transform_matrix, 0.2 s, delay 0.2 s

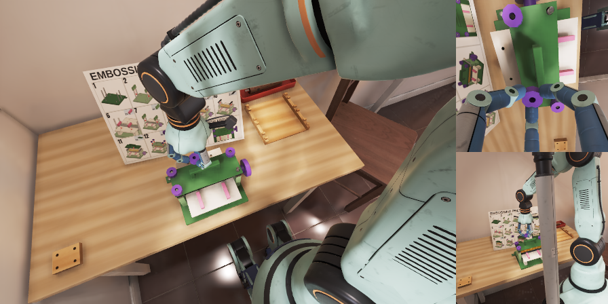R 302 168 181, 0 1 -100, -78 63 1, 21, tips 0 -18 146, 16 9 145, -17 9 146. Base. Head -22 60. Camera 39 185 642, 46 -19 -87, -37 -93 0
matrix: -0.629 -0.777 -0.001 0.302 -0.777 0.629 0.014 0.168 -0.011 0.009 -1.000 0.181; gripper: 0.021; thumb: 0.000 -0.018 0.146; index: 0.016 0.009 0.145; middle: -0.017 0.009 0.146
base: 0.000 0.000 0.000
head: -0.383 1.048

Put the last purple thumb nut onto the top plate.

matrix: -0.172 -0.985 -0.009 0.266 -0.985 0.172 0.006 0.082 -0.005 0.010 -1.000 0.176; gripper: 0.007; thumb: 0.000 -0.007 0.141; index: 0.001 0.003 0.137; middle: -0.001 0.001 0.138
head: -0.382 1.046
